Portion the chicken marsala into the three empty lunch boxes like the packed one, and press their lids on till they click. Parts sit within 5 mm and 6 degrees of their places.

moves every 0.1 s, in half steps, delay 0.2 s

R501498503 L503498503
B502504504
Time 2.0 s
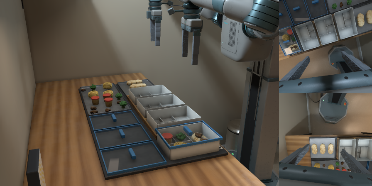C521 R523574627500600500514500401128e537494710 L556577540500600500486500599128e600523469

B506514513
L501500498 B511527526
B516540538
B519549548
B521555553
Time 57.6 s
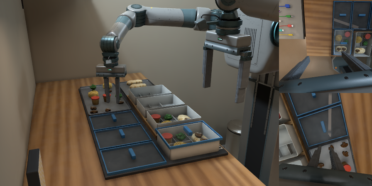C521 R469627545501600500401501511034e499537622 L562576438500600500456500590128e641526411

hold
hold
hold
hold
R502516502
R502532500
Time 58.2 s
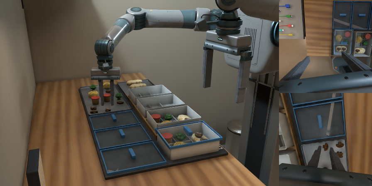C521 R464630548500600499400500500034e499540623 L562576438500600500456500590128e641526411

R502542500
R500538500
R502526502
R502512502
hold
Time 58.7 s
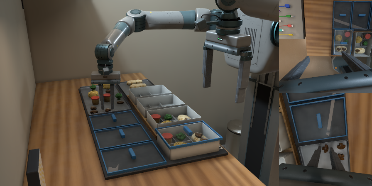C521 R464636548500600500400500500034e499543622 L562576438500600500456500590128e641526411

R502500502500500500491
hold
hold
hold
hold
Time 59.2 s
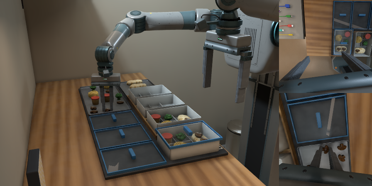C521 R464637548500600500400500500025e499544622 L562576438500600500456500590128e641526411

hold
R502484502
R506466501
R524444493500496500500
R550428484500494500500e502454500
R590430467500490500500e503448495
R625440456500488500500
R650456447500486500500
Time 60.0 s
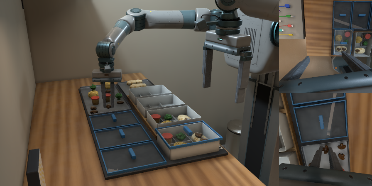C521 R466631546500600500400500498025e499540622 L562576438500600500456500590128e641526411

R659466443500486500500
R665476442500486498500
R665480440500486498500
R667482442500486498500e509480424
R667480440500486498500e514476413
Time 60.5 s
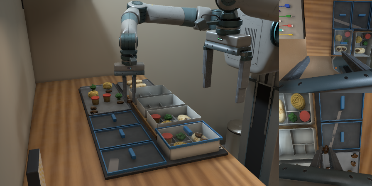C521 R493622536499600500401499489025e500531618 L562576438500600500456500590128e641526411

R667480440500484498500
R665482442500484498500
R656488446500486498500
R640496453500486498500
R612512464498488498500
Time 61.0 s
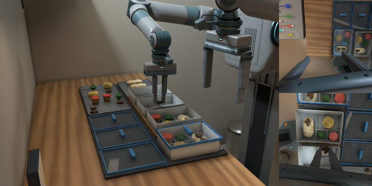C521 R526618524499600500402499479025e503526602 L562576438500600500456500590128e641526411

R583524474498490498500
R550522486
hold
hold
R504500501
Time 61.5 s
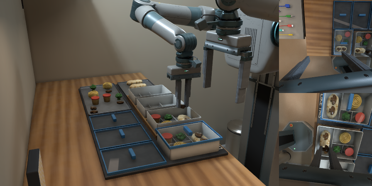C521 R547621516500600500404500472025e507528586 L562576438500600500456500590128e641526411

hold
hold
hold
R499522504e502514492
R499544506500498502500e500524492
R501548506
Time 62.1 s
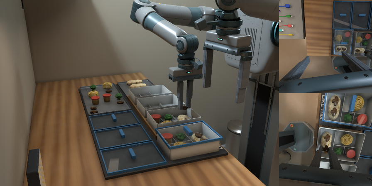C521 R548621516500600500404500472025e507528585 L562576438500600500456500590128e641526411

R501536504
R502526502
R502524502
R502518502
R501512504500500500505
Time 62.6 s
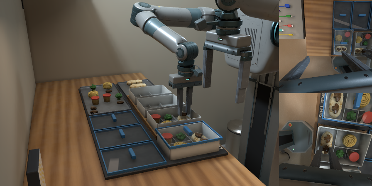C521 R548629516500600500404500471025e507532584 L562576438500600500456500590128e641526411

R500506502
hold
hold
hold
hold
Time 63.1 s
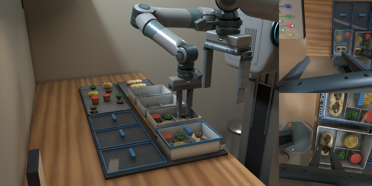C521 R548632516500600500404500471030e507534584 L562576438500600500456500590128e641526411

R501484504
R501468504
R501448504
R501438506500502500500
R490434527500510500500
R479438553500520500524
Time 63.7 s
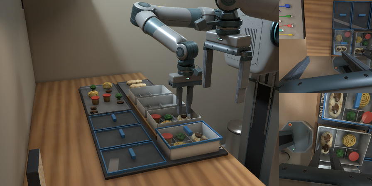C521 R548627516500600500404500471030e507532584 L562576438500600500456500590128e641526411

R461452590500534500500e476462599
R449468620500546500500e472470629
R441486639500552498500e474480648
R439498649500556498500
R437506650500556500500
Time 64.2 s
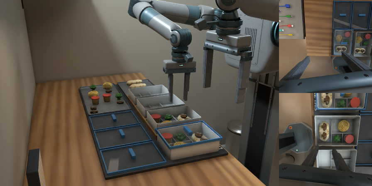C521 R542617530499600500401499489054e504524598 L562576438500600500456500590128e641526411

R437508650500556500500
R438510651502556500500e506512671
R438512651502558500500e516516671 L502498502
R438512651502558500500e528516671
R437510650500558500500e542520674
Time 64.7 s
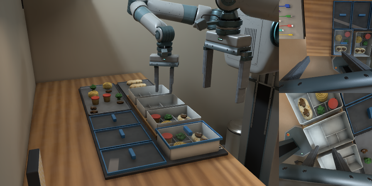C521 R529618559500600499404500527054e501524632 L562576438500600500456500590128e641526411

R437510650500556500500e553524670
R437510650502556500500e561526661
R439510649502556500500e569528651
R439512649502556500500e577534644
R437512648502556500500e583534635
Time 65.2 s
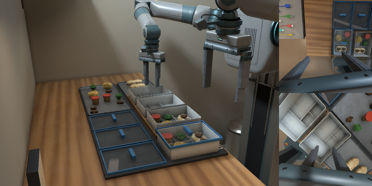C521 R516621588500600499422501562054e509528667 L562576438500600500456500590128e641526411

R437514648502556500500e585536622
R443518637502556500500e581536604
R450526623502556500500e571536584
R462536594502548500500e548530553
R474542566502538502500e530522533
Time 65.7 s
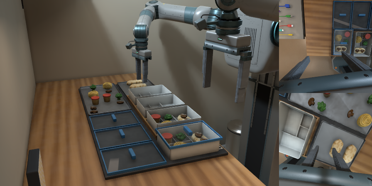C521 R504624616500600499451501587054e526535694 L562576438500600500456500590128e641526411

R485532536502524502500
R494518517
hold
R502500502500502500500
hold
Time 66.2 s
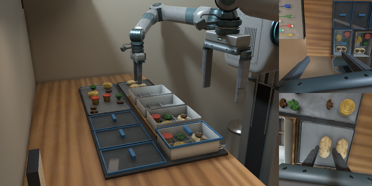C521 R499630627500600500470500596054e533539702 L562576438500600500456500590128e641526411

hold
R502514498
R503526495500498500500
R503528495
hold
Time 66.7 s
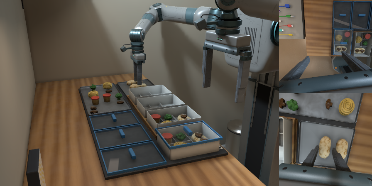C521 R499631627500600500471500596054e533539702 L562576438500600500456500590128e641526411

hold
hold
hold
R502498500500500500497
R502498500500500500496
hold
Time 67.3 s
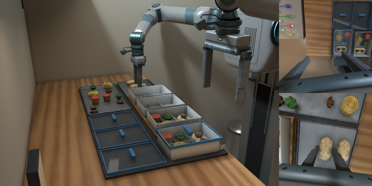C521 R499634627500600500470500595054e532540700 L562576438500600500456500590128e641526411

R502498500500500500497
hold
R502498500500500502497
hold
hold
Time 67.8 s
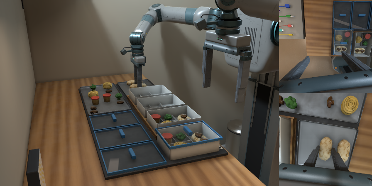C521 R499634627500600500470500595047e532540700 L562576438500600500456500590128e641526411

R502498500500500500500
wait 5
R504498499
hold
hold
hold
R502474500
R503448496500498500500
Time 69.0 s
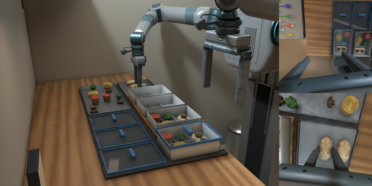C521 R499634627500600500470500595045e532540701 L562576438500600500456500590128e641526411

R513426478500486500500
R526418452500472500500
R544430413500452500500e452458445
R557444381500436500500e428452414
R569464361500426500500e413446386
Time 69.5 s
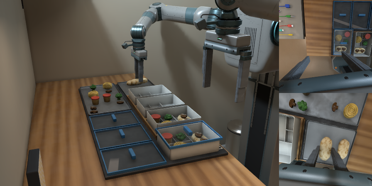C521 R501624622500600500462500593045e532538701 L562576439500600500456500590128e641526411

R576476350500420500500
R578484349500420500500
R578486347500418500500
R578490347500420498500e421466327
R579490345498420498500e434468315
